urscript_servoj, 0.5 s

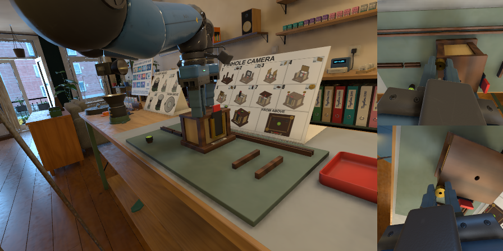R joints -31 14 88 0 -103 -89, 460 12 131, 0 0 -100, 87 50 0, 20. L joints -14 25 72 0 -98 1, 572 97 133, -1 0 -100, -21 -98 0, 20. Torso joints 821. Base. Camera 147 -376 240, 55 78 -28, 79 -60 -11
servoj([-0.5399, 0.2490, 1.5395, 0.0007, -1.7928, -1.5519]) # right
rq_move(202) # right
servoj([-0.2365, 0.4388, 1.2620, -0.0002, -1.7088, 0.0245]) # left
rq_move(202) # left
set_torso([0.821])
set_base([0.000, 0.000, 0.0000])

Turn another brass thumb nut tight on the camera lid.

servoj([-0.5432, 0.2483, 1.5425, -0.0043, -1.7972, -0.8295]) # right
rq_move(255) # right
servoj([-0.2349, 0.4363, 1.2680, 0.0028, -1.7085, -0.6994]) # left
rq_move(255) # left
set_base([0.000, 0.000, 0.0001])
